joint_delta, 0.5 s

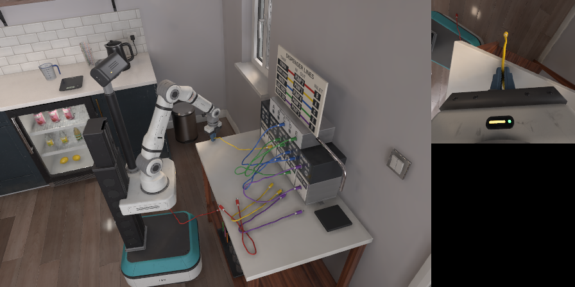R joints -37 24 114 7 43 -97, 429 297 797, -5 6 -100, 78 62 0, 5. Torso joints 347. Base. Camera 333 -1244 1997, 6 78 -63, 99 -12 -6

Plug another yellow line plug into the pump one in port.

R481454457491586541495 B500500500
